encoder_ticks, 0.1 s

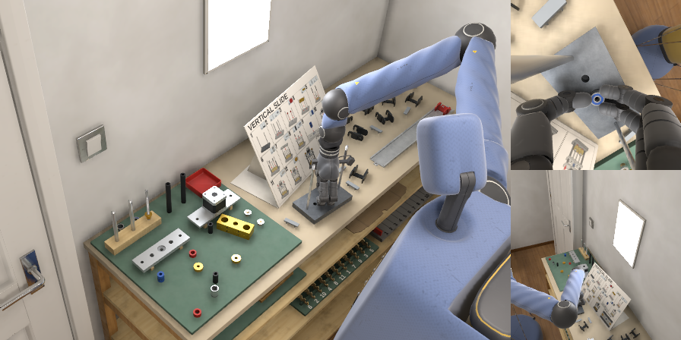R joints 116 58 -129 128 -68 6 16, 555 -338 876, -7 6 -100, -76 64 10, 10, tips 0 -18 158, 15 15 160, -15 15 160. Torso joints 664. Base. Camera -219 916 2334, 47 -56 -68, -73 -69 6
3369,2709,580,3508,1279,2114,2228,10,0,-18,158,15,15,160,-15,15,160,664,0,0,2048

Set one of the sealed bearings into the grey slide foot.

3370,2709,580,3508,1279,2114,2228,0,0,-7,153,15,4,154,-15,4,154,664,0,0,2048
